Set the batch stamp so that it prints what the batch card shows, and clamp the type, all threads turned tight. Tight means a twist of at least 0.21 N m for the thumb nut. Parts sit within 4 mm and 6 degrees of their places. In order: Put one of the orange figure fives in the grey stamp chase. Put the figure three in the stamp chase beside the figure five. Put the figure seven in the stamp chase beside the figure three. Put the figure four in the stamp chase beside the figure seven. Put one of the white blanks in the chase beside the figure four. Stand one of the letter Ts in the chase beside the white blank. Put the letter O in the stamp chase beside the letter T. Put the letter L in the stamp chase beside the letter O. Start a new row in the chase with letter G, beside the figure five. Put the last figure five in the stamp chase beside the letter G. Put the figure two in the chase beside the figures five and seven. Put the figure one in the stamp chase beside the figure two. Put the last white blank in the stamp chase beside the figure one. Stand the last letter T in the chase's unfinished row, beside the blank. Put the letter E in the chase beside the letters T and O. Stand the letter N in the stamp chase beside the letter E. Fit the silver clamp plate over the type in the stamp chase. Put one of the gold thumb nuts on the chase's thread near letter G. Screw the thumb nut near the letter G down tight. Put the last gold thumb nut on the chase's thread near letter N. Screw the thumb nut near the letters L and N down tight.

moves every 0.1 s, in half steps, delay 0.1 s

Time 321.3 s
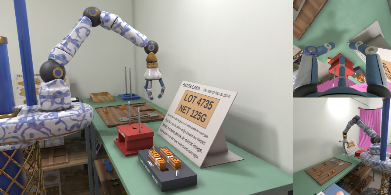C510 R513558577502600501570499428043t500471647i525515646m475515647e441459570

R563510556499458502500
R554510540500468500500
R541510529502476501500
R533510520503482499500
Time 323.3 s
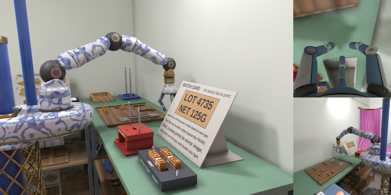C510 R532580593500600500596500471046t500469647i526515646m474515647e460486574

R451494483499440502500e476450490
R443492482499430502500e474444483
R437490480499426502500e472442477
R436490478499424502500e471444473
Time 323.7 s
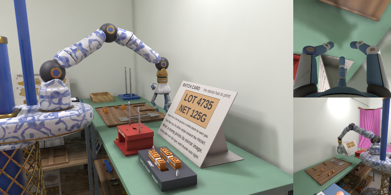C510 R521579589501600500599499516049t500468647i528516647m472516647e455475572

R438492478499422502500e475450470
R438492478499422502500e475454468
R436492478499424502500e475456468
R437492474497424501500
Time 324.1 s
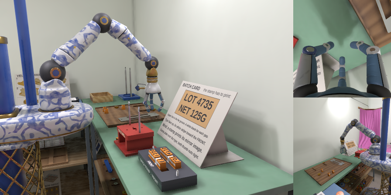C510 R508577584501600500573499568049t500468647i528516647m472516647e449463566

R438494472496424501500
R439498468493426502500
R439498464491428501500
R439498462490426503500
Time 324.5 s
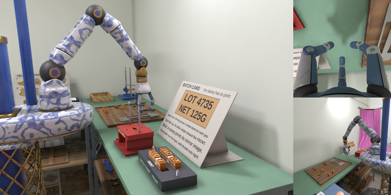C510 R492577577502600497518503598049t500468647i528516647m472516647e441453558

R437498463489426502500
R437500461488428504500
R439500462487430506500
R442502461487430506500
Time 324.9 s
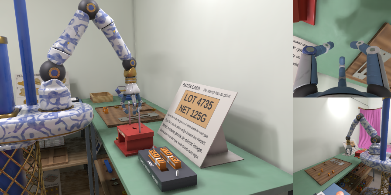C510 R480576569504600491470510595049t500468647i528516647m472516647e436449554

R445504457489432507500
R453508452489440507500
R463514449489448507500
R473520450492456506500
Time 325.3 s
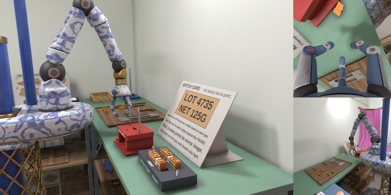C510 R469578558506599484426515565049t500468647i528516647m472516647e431445550

R479520452492462506500
R480520453492466506500
R482518455492470504500
R485514465494474504500
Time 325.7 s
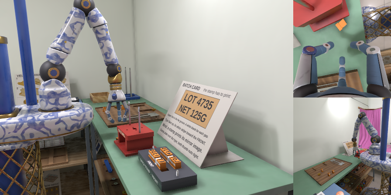C510 R465583548507598481412515545049t500468647i528516647m472516647e433445549

R490510475495482502500
R496504486497492501500
hold
R498500499
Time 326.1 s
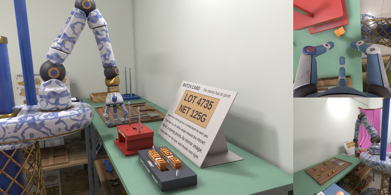C510 R463584544507598479407514534049t500468647i528516647m472516647e434446550

hold
R500500500498498499500t500502500i498499500m502499500
R499504491495492502500t500504499i496498499m505497499
R498510482492484506500t500502500i498499500m502499500
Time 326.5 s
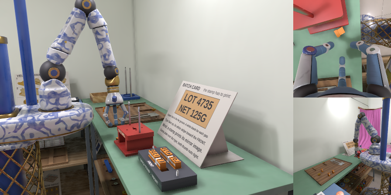C510 R463584543507597478407514533047t500469647i527515646m473516647e434446550

R498514476488480509500
R497514471488476511500
R495516471488474511500
R496516469488474511500e517520525
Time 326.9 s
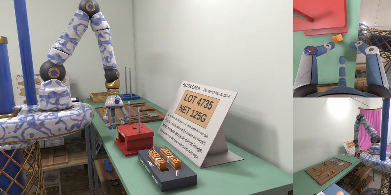C510 R462587538505596472402510517044t500470647i526515646m474515647e437449552

R497520471488478511500e520522528
R500524475488482509500e525526526
R505526480
R507526487497496501500
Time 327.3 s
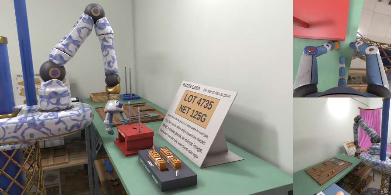C510 R462592531503593464400503501044t500470647i526515646m474515647e442454557

R503522492
R501516496
R501510498
R499506502
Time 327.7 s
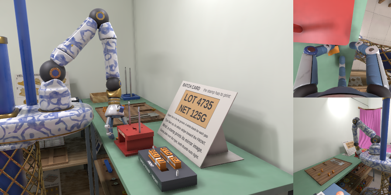C510 R463597530503593464400503500044t500470647i526515646m474515647e446459561

R496504505503502499500
R493504508504504499500t500499500
R491504514508508503500
R490502518513512507500
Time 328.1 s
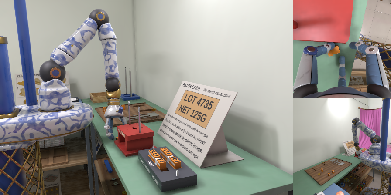C510 R462598532503594466400503502044t500470646i526515646m474515647e446459563

R489500519517516506500
R486498521520518505500
R486498521520520505500
R492498518516520503500
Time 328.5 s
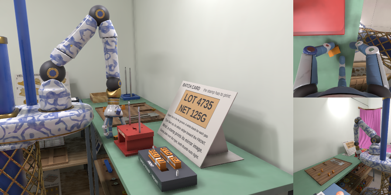C510 R459598536495597477401499514045t500469646i526515646m474515647e449457551

R496498511510512501500
hold
R498500499
hold
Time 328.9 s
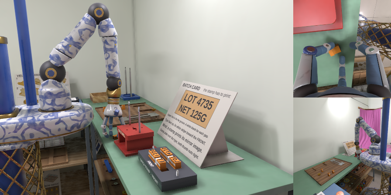C510 R458598539493598484402497521045t500469646i526515646m474515647e449456544

hold
hold
R500502500
R498502499
hold
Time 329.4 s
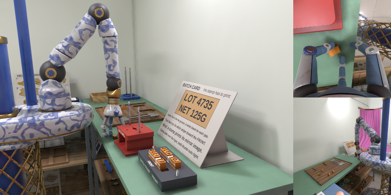C510 R458598538493598484402497521045t500469646i526515646m474515647e450456544

hold
R500500500
hold
R504502499504506499500t500501500
R511504500513518494500
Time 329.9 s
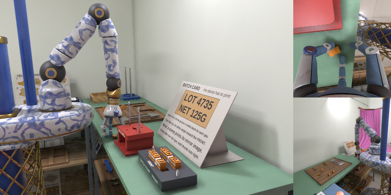C510 R458598538493599485403497523045t500469646i526515646m474515647e450456543

R513508498516524491500
R507508498515522493500
R503506499510516495500
R502502501505508498500
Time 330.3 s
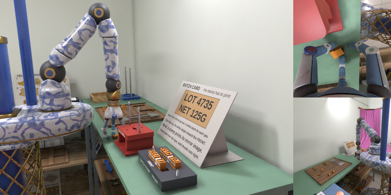C510 R460600538496600495407498537044t500470646i526515646m474515647e451456539

hold
R500500500
Rt500505500i495498500m505497500
Rt500511500i490495500m510494500
Rt500512500i490494500m511494500
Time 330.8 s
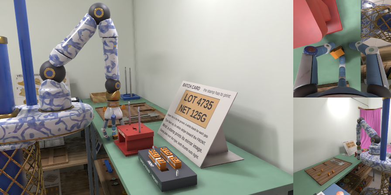C510 R460600538497600497408498538042t500471646i525514647m475515647e451457538

Rt500512500i490494500m511493500
Rt500508500i492495500
Rt500502498i498499498m504497497
Rt500504496i496498496m508494494
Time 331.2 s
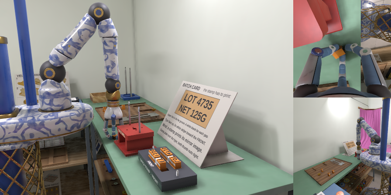C510 R460600539497600497408499538020t500482648i514508647m484511648e451456538

Rt500507495i494497495m510492492
Ri495497496m508492494
Rt500510496i495497498m507491496
Rm507490496
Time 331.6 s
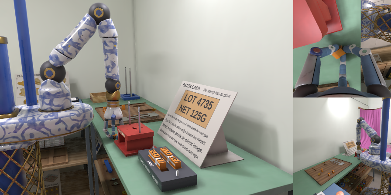C510 R460600538497600497408498538016t500481646i510506643m487511645e451457538

Rt500507498i500500501m503492498
Rt500506498i500499500m504491497
R501492503
R502476505
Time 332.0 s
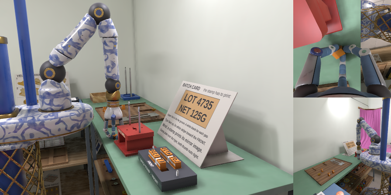C510 R460600538497600497408499538016t500482647i510506644m485510646e451457538

R504468512500506500500
R505470523500518500500
R505476534500534500500t500508497i498499499m505490497
R507482541501550498500t500508496m506490496
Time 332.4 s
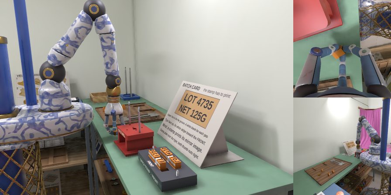C510 R461594541497600497410499544016t500481647i510506644m485510646e446452535

R507484547501558498500t500509496i497498498m507489495
R506486549502560501500m509489494
R506486549502562501500t500509496
R509486548502562501500
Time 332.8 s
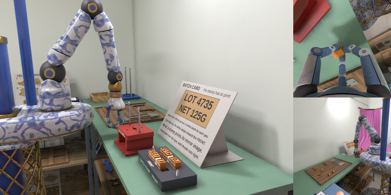C510 R462591551497600498435499576016t500482646i509506643m484510647e443450539

R509488548502562501500
R514490545500562500500
R520492539500560500500
R530494536502560501500
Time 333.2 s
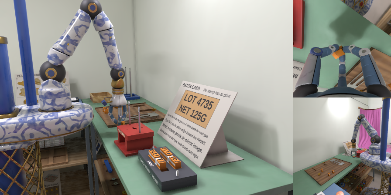C510 R465588563497600500483499599016t500482646i509505643m485510647e441450547

R537496532503560499500
R540498531503560499500
R541500529503562499500i499499499m508488494
R543500530503562499500
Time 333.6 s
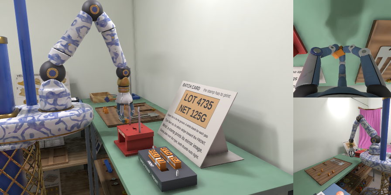C510 R473587570497600503528498596016t500482646i509505643m485510647e442452551

R544498530503560499500
R543498530503560499500
R543498528504560499500e504514531
R541500527504560499500e504516531
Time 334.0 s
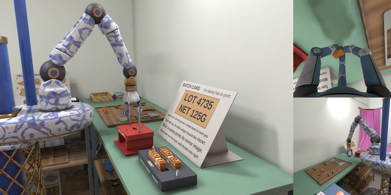C510 R482587577500600506569496573016t500482646i509506643m484509647e444455557

R543500530504560499500
R543500530504560499500
R543498528504560499500
R541498527507560498500
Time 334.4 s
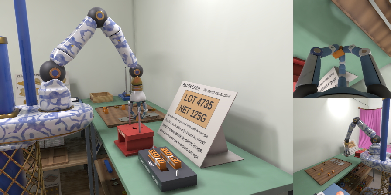C510 R490587583502600508591495540016t500482646i509506643m484509647e445458562

R541498523511558493500
R540498518515554486500
R540496514520550479500
R537496511524546474500
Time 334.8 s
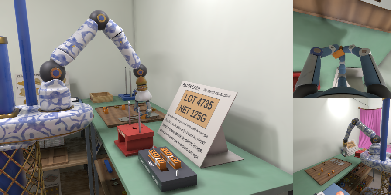C510 R501586588513598515599488492016t500482646i509506643m484509647e446460564

R535496508526544473500i500499500
R533498507528542474500
R532498505531540473500
R534496506535536472500
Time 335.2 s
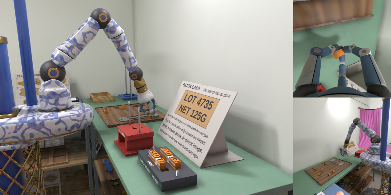C510 R508586590534591523589477461016t500482646i510505643m484509647e451459554

R532498507537528468500e570566368
R525504509536516464500e565588387
R516510508534506459500
R509512503530500457500
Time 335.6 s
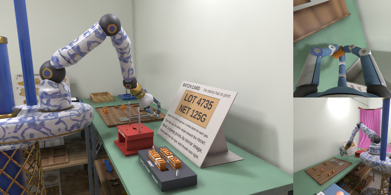C510 R516587591561571534571471435016t500482646i510505643m484509647e468478524

R505516504527498459500
R505516504525498458500
R506516502522500461500
R504512501518500468500
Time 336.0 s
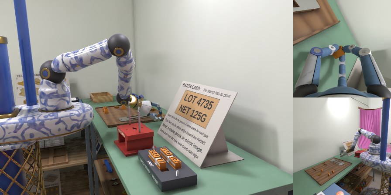C510 R518590592576547544562465430016t500482646i510505643m484509647e474495516

R500508500512498479500
R499502502506498489500
R500500500
hold
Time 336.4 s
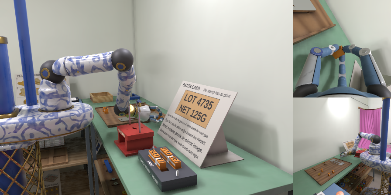C510 R519592592582531548557462427016t500482646i510505643m484509647e477507514

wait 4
R500498500
hold
hold
hold
R500508500
